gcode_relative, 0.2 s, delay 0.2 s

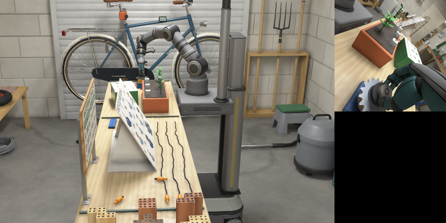R 390 -247 101, 0 0 -100, 18 98 0, 21, tips 12 22 104, 21 56 105, 5 56 105. Base. Camera 383 2316 766, -6 -94 -34, -100 6 0

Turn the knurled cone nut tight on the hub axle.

G91 G1 X-0.1 Y0.3 Z-0.6 A0.1 B0.0 C-12.9 S5.9
